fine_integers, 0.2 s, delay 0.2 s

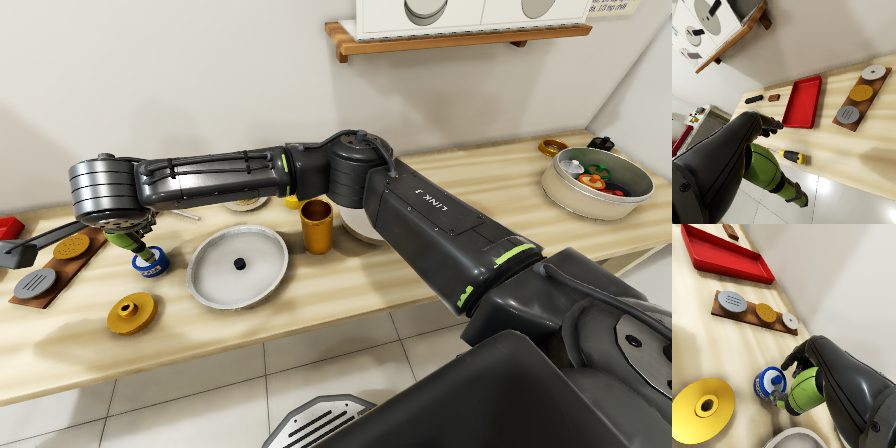R 498 157 55, 4 2 -100, 91 42 4, 20, tips 15 22 124, 15 71 126, 7 44 74, -10 40 66, -21 39 59. L 384 425 195, 3 1 -100, -89 -46 -3, 96, tips 15 12 123, 21 -106 124, 4 -106 125, -13 -107 122, -28 -104 102. Base. Camera 92 -31 451, 59 -29 -75, -44 -90 0
49778,15669,5461,16839,26286,626,2016,1471,2226,12417,1508,7105,12556,659,4380,7429,-976,3999,6610,-2147,3919,5950,38446,42529,19516,-26625,16231,-336,9600,1505,1197,12309,2111,-10565,12424,397,-10618,12530,-1255,-10691,12154,-2813,-10437,10222,0,0,0

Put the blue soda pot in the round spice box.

49835,15689,4974,16844,26279,633,1937,1477,2465,12418,1504,6811,12555,651,4344,7367,-976,4002,6597,-2139,3938,5926,38442,42520,19523,-26618,16229,-331,9600,1503,1195,12310,2112,-10563,12425,397,-10616,12531,-1257,-10692,12153,-2814,-10436,10223,-2,-7,-1
